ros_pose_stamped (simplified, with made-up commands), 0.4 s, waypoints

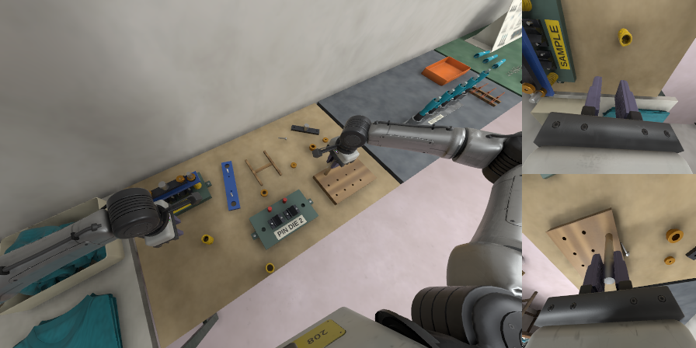R 426 -430 121, 0 0 -100, 100 0 0, 18. L 400 161 196, 0 0 -100, -100 -1 0, 25. Base. Head -24 62. Camera 218 -26 700, 42 -19 -89, -41 -91 0
right_pose: {position: {x: 0.4256, y: -0.4302, z: 0.1210}, orientation: {x: -0.705, y: -0.709, z: -0.002, w: 0.001}}
right_gripper: {position: 0.0176}
left_pose: {position: {x: 0.3998, y: 0.1611, z: 0.1956}, orientation: {x: -0.709, y: 0.705, z: -0.001, w: 0.002}}
left_gripper: {position: 0.0245}
base: {forward: 0.0000, left: 0.0000, turn_left: 0.000}
head: {pan: -0.421, tilt: 1.090}

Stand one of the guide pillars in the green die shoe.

right_pose: {position: {x: 0.4258, y: -0.4297, z: 0.1245}, orientation: {x: -0.705, y: -0.709, z: -0.002, w: 0.001}}
right_gripper: {position: 0.0000}
base: {forward: 0.0000, left: -0.0001, turn_left: 0.000}
